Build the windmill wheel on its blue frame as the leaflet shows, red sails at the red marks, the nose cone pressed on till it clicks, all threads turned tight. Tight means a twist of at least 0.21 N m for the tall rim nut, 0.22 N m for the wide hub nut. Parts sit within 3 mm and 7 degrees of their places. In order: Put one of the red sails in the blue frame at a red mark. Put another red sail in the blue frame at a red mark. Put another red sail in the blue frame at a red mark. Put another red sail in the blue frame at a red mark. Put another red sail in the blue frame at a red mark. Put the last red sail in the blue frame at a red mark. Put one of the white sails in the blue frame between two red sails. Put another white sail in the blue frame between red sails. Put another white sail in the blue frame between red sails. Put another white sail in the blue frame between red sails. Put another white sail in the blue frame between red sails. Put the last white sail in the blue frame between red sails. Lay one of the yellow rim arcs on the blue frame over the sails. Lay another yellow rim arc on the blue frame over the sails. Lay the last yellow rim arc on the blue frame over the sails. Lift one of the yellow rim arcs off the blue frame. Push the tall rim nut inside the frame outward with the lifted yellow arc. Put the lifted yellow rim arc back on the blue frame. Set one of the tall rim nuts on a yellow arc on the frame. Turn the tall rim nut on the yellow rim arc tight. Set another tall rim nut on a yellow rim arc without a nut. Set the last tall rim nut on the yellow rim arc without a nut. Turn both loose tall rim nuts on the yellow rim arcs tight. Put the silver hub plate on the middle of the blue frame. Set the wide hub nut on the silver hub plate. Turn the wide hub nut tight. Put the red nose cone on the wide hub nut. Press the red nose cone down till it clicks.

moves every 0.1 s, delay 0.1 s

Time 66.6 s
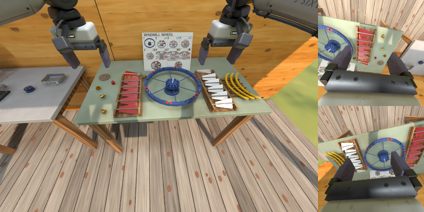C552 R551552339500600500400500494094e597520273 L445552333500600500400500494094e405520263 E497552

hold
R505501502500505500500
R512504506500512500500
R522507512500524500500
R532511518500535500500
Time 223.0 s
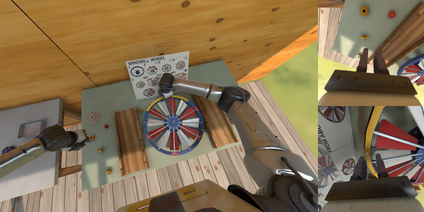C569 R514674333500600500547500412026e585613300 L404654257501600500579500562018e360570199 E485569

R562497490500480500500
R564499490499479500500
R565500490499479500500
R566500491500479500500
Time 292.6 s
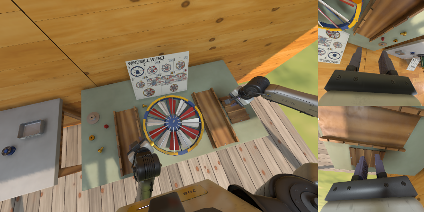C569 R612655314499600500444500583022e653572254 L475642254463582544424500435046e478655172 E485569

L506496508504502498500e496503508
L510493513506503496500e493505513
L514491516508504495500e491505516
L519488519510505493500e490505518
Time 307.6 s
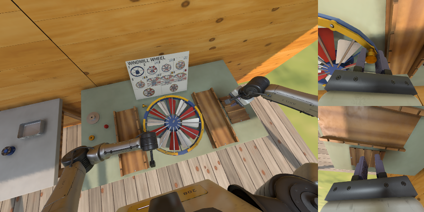C569 R612655314499600500444500583022e653572254 L491676255500600499404500528026e411635238 E485569

L499500500500564500500
L499500500500564500500e497471530
L499500500500564500500
L499500500500564500500
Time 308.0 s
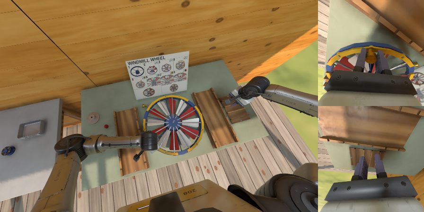C569 R612655314499600500444500583022e653572254 L491676255500600500462500592026e410623250 E485569

L500500500500564500500
L500500500500565500500e506468528
L500500500500564500500
L500500500500564500500
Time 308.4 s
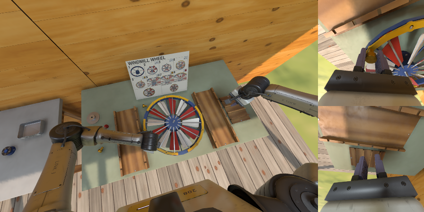C569 R612655314499600500444500583022e653572254 L491676255500600500539501592026e411615258 E485569

L500500500500564500500
L500500500500563500500
L500500500500563500500
L500500500500563500500
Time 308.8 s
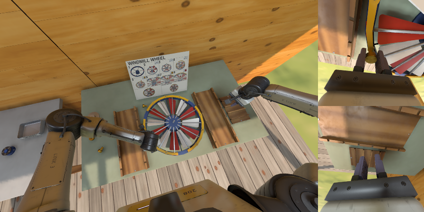C569 R612655314499600500444500583022e653572254 L491676255499600500596501528026e415602268 E485569

L500500500500564500500
L501500500500563500500
L501500500500563500500
L501500500500563499500
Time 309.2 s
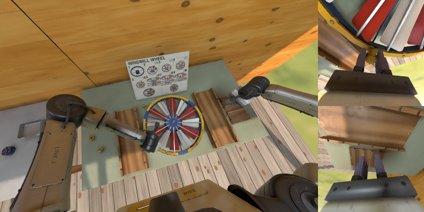C569 R612655314499600500444500583022e653572254 L491676255499600500582501442026e423589276 E485569

L501500500500546499500
L501500500500522500500
hold
hold
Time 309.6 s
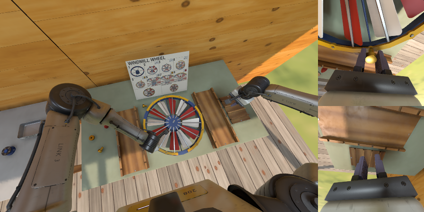C569 R612655314499600500444500583022e653572254 L491676255499600500541501409026e432579280 E485569

hold
hold
L501500500500499500510
L501500500500499500507
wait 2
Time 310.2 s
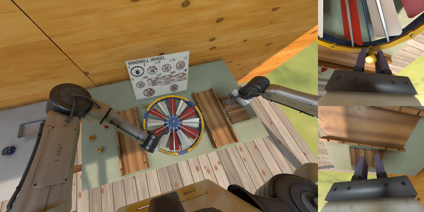C569 R612655314499600500444500583022e653572254 L491676255499600500542501409032e432579280 E485569

hold
hold
L500500500500493500500
L500500500500472500500e481519492
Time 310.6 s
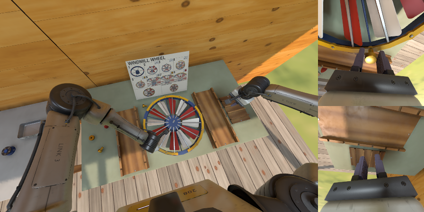C569 R612655314499600500444500583022e653572254 L491676255499600500543501409033e432579280 E485569

L500500500500452500500
L499500499500442500500
L500500500500440500500
L500500500500440500500
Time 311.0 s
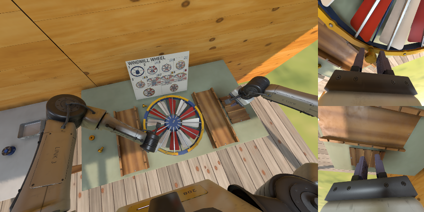C569 R612655314499600500444500583022e653572254 L491676255499600500594500465033e421592274 E485569

L499501500500440500500
L499501500500440500500
L500501500500440501500
L500500500500440501500
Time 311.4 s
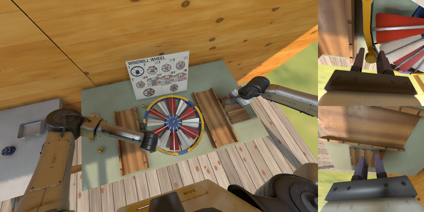C569 R612655314499600500444500583022e653572254 L491676255500600499593501537033e415602268 E485569

L500500500501439500500
L500500500501440500500
L500501500500440501500
L500500500500440500500
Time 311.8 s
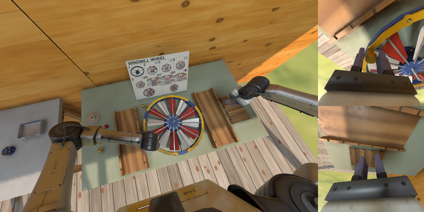C569 R612655314499600500444500583022e653572254 L491676255499600499522501597033e410617256 E485569

L500500500500440500500
L500500500500440500500
L500501500500440501500e502525476
L500501500500440501500
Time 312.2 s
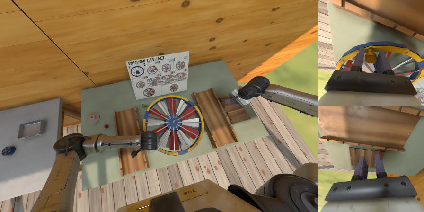C569 R612655314499600500444500583022e653572254 L491676255500600499441501581033e410628245 E485569

L500500500501440500500
L500500500501440500500
L500500500500440500500
L500501500500440500500e511523471
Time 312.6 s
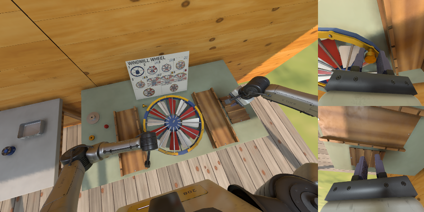C569 R612655314499600500444500583022e653572254 L491676255500600500402500520033e411636237 E485569

L500501500500440501500
L500500500500440501500
L500500500501447500500
L500500499501468500500e509510484
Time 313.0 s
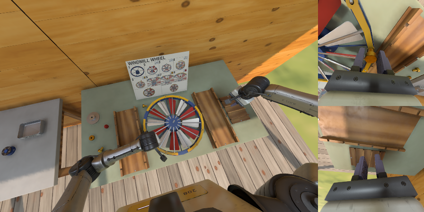C569 R612655314499600500444500583022e653572254 L491676255500600499420500440033e417646224 E485569

hold
hold
L500500501
L500501500500500500467
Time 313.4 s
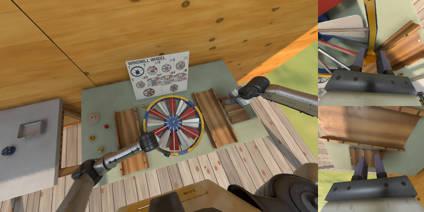C569 R612655314499600500444500583022e653572254 L491676255500600500432500426033e419648220 E485569

hold
L500500500
hold
hold
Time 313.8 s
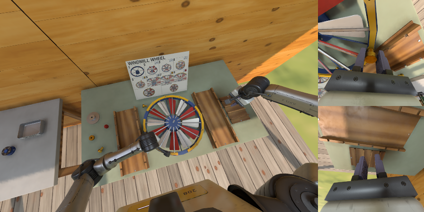C569 R612655314499600500444500583022e653572254 L491676255500600500433500426027e419648220 E485569

hold
L500500499500507500500
L500500499500528500500
L500500499500547500500
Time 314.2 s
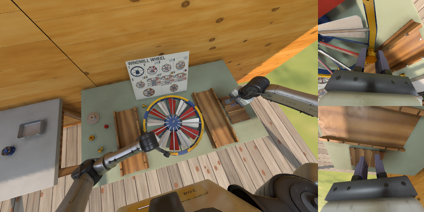C569 R612655314499600500444500583022e653572254 L491676255500600500427500431027e419648220 E485569

L500500499500557500500
L500500499499559500500e485476533
L500500499499559500500
L499500499500558500500
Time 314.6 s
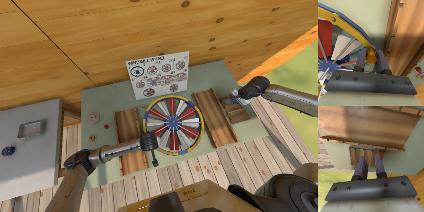C569 R612655314499600500444500583022e653572254 L491676255500600500401500514027e412638235 E485569

L499500499500558500500
L499499499500558500500e494473529
L499499499500558500500
L499499499500559500500
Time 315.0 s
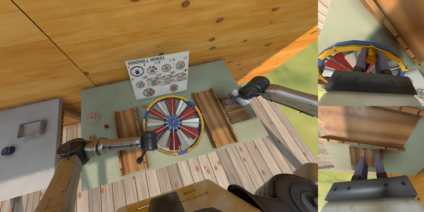C569 R612655314499600500444500583022e653572254 L491676255500600500434500575027e410630243 E485569

L498499499500559501500
L498499499500558501500
L498499500500558501500
L498499500500559500500
